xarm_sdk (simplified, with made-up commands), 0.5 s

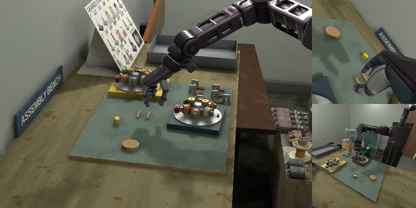R 546 -242 69, -1 2 -100, 89 46 0, 18, tips 13 18 105, 13 60 105, 6 37 62, -8 34 56, -18 33 50. Base. Camera 245 1136 734, 19 -88 -43, -97 -22 3
arm.set_servo_cartesian([545.8, -242.3, 69.2, 179.9, -0.9, 117.1])
arm.set_gripper_position(188)
arm.move_thumb(12.5, 18.2, 104.8)
arm.move_index(12.8, 60.2, 105.1)
arm.move_middle(5.6, 37.1, 62.0)
arm.move_ring(-8.2, 33.5, 55.9)
arm.move_little(-17.6, 33.1, 49.8)
base.move(0.0, 0.0, 0.0)

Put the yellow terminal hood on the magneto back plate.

arm.set_servo_cartesian([586.6, -222.1, 65.8, 179.9, -0.4, 79.5])
arm.set_gripper_position(191)
arm.move_thumb(12.6, 17.9, 104.9)
arm.move_index(12.8, 60.2, 105.5)
arm.move_middle(5.6, 36.3, 61.7)
arm.move_ring(-8.3, 33.6, 56.1)
arm.move_little(-17.9, 33.2, 49.5)
base.move(0.0, 0.1, 0.0)
